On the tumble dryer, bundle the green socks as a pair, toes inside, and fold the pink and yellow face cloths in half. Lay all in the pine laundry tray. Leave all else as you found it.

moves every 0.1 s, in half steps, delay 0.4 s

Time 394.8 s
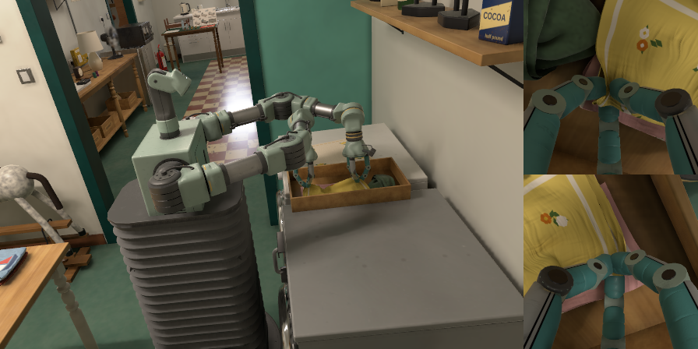C527 R518688585500598481453516587000t500496647i506503646m492509647e501627528 L566689584502598481448485416001t500507646i508494647m493494647e503624630

hold
L496498498
hold
hold
L496496496
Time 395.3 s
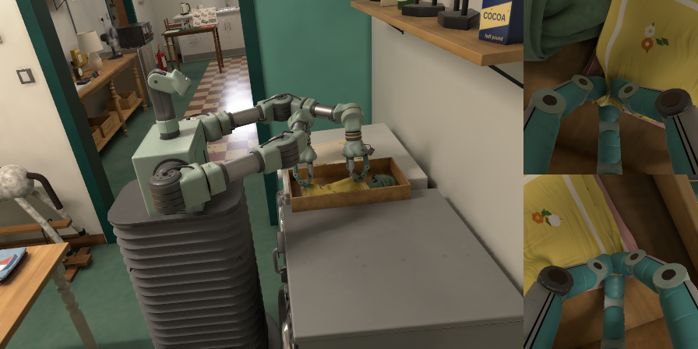C527 R519691590500598479453518586000t500496647i506503646m492509647e498629534 L566691589501598479447482417001t500507646i508494647m493494647e502627633

R497498494 L495496494
hold
hold
hold
hold
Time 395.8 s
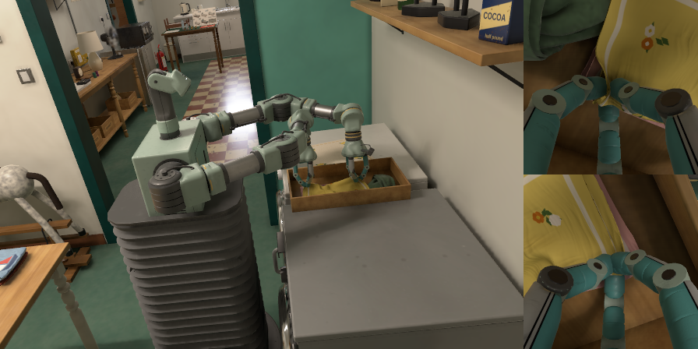C527 R519691590500598479453518586000t500496647i506503646m492509647e498629534 L566691589501598479448482417001t500507646i508494647m493494647e502627633

R496496500t500526481i471484474m530479473 L496498500t500475483i468519472m530519473
R496496502t500510491i485492488m516487487 L496498504t500489492i483511486m516511487
R497496510504500500500t500491498i503503498m499497497e495514511 L497498512504500500500t500506498i501501496m498501497e504504496
R498496516510500499500t500485500i510507501m492501500e497510506 L498496518510500499500t500512500i508496499m491497500e503504492
R499490524514500501500t500485501i511509502m491502501 L499488524516498500500t500513501i509495500m489495500e503490488
R499478524518500500500m491503501 L497478524518500500500t500509502m490495502e504478485
R498454516518500500500t500497500i504503501m496502500 L496454517520500500500t500502501i503498501m496498501
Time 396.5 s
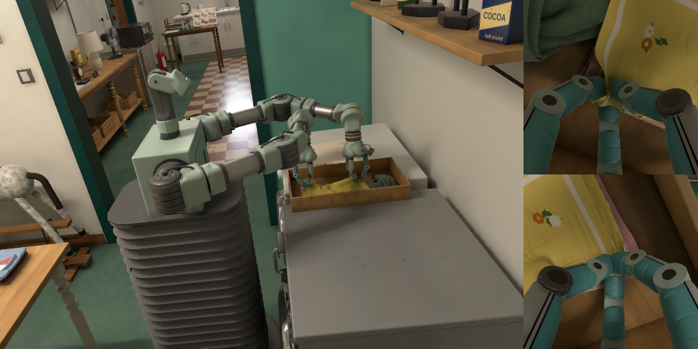C527 R518691590500598479453518586000t500496647i507503646m492508647e498629534 L565691589501598479447482417002t500507646i508494647m493494647e502627633

R498428504518500498500t500501500i501500500m499501500 L496428504518500500500t500499500
R497416494518500498500i499499500m501500500 L497416494518500500500t500496498i496502498m504502498
R495420490516500500500 L497418492516500500500t500499500i499500500m501500500
R497444492510500501500 L497442492512500501500
R498472496
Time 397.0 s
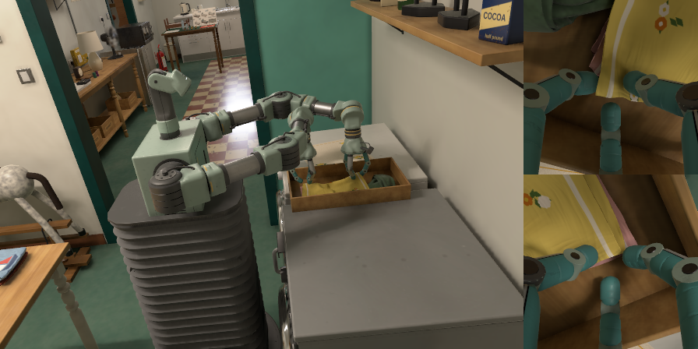C527 R519687595500599490453509588025t500479647i518510647m483509646e499630533 L566688595501599489448491415024t500520647i517490646m483490646e502623632

L496492500
Li501500500
hold
R499496492500498500500t500496500i504502500m496502500 L494494499t500504500i504498500m497498500
R511484469502490500500t500488500i511506500m489506500 L480482518t500513500i511494500m489494500
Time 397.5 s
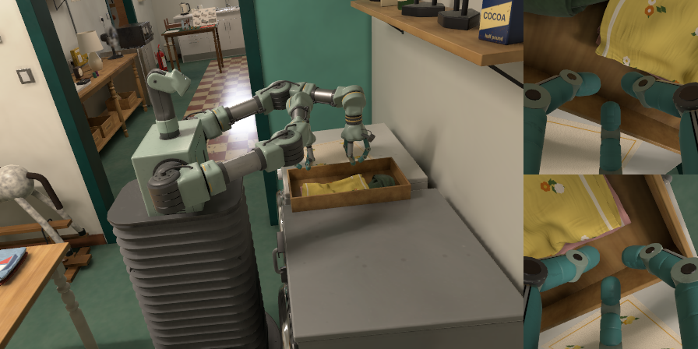C527 R519673594500600500453500588022t500481647i517510647m483509646e501623527 L566673594500600500448500415021t500519647i516490646m484490647e502612626

R526472443502480500500t500480500i518510500m482510500 L462468542t500520500i517490500m482490500
R539458417500470500500t500475500i522513500m478513500 L449454566t500525500i522487500m478487500
R546454407500464500500t500473500i524514500m476514500 L440446575t500526500i524486500m476486500
R548450400500462500500t500473500i525514500m475514500 L436442581t500527500i525486500m475486500
R550450398500462500500t500472500i525514500m475515500 L436444579t500526500i525486500m475486500
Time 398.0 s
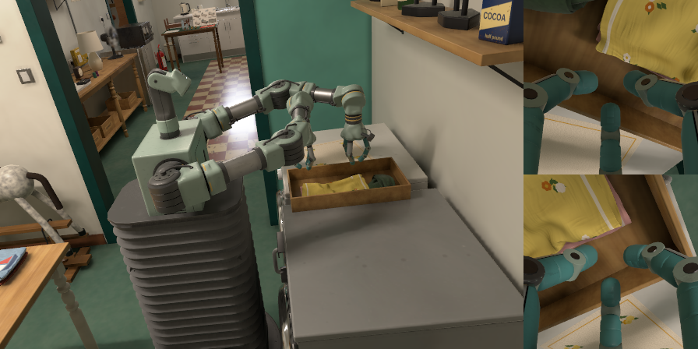C527 R519673593500600500451500587030t500477647i520511647m480511646e502622526 L565673595500600500448500415029t500523647i519489646m481489647e502611628

R546452403500466500500t500473499i524514499m475514499 L440446575t500527499i525486499m475486499
R543458411500468500500t500483499 L445452568t500516500i517490499
R534464426500472500500m491505499 L454458557t500508500
R528472441500478500500t500497500 L463466546t500505499
R516480464t500499500i501501500 L477478527t500503499
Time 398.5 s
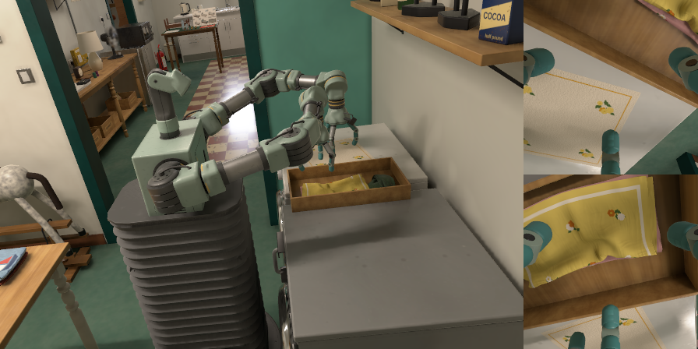C527 R530663573500600500429500571110t500436648i554531648m446531647e506614508 L552661612501600500448500415109t500563648i554469647m446469648e490604647

R506490481 L487488511t500501499
R499496494500498500500
hold
hold
hold
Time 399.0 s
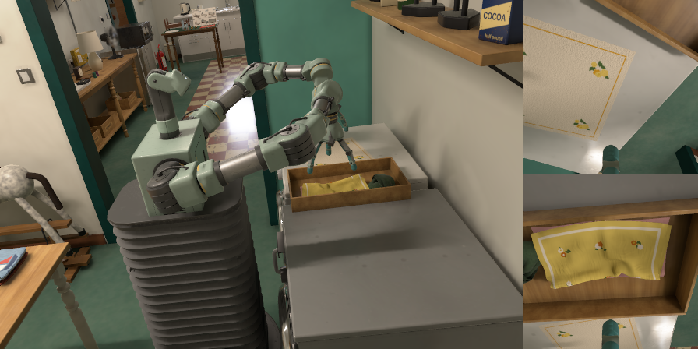C527 R538656558500600501417499556142t500417647i571541646m429541646e506607496 L542653625501600500448500415142t500582647i571459646m429459646e480599658

hold
L498496496
hold
hold
hold
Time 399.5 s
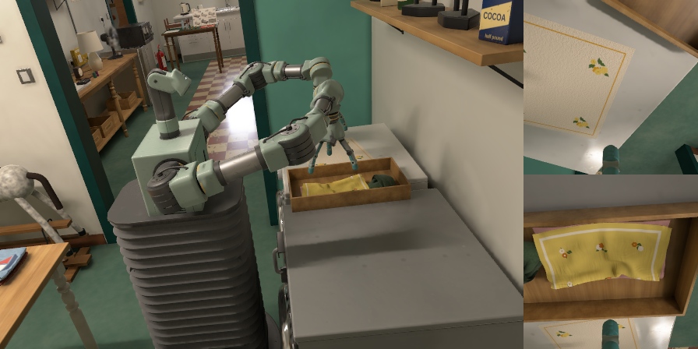C527 R539655558500600500416499555142t500418647i571541646m429541646e506607495 L542653625500600500448500415142t500582646i571459646m429459646e480599658

hold
L498496498
hold
hold
hold
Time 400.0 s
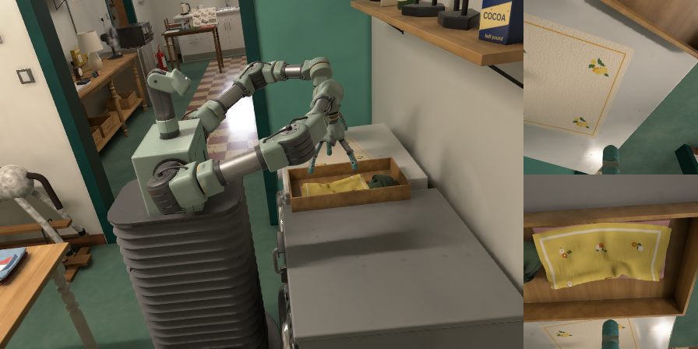C527 R539655558500600500416499555142t500418647i571541646m429541646e506607495 L542653625500600500448500415142t500582646i571459646m429459646e480599658

done
